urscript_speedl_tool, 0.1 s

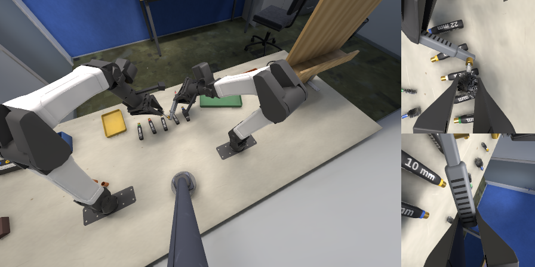R -119 526 462, -77 53 34, -58 -82 -3, 21. L -178 489 370, 35 93 7, -3 9 -100, 27. Camera 626, 0 88 47, 100 0 0

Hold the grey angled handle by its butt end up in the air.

speedl(in_tool([0.004, -0.006, 0.001, 0.04, 0.02, 0.00]), a=5) # right
rq_move(200) # right
speedl(in_tool([-0.001, 0.004, 0.006, 0.02, 0.02, 0.24]), a=5) # left
rq_move(180) # left
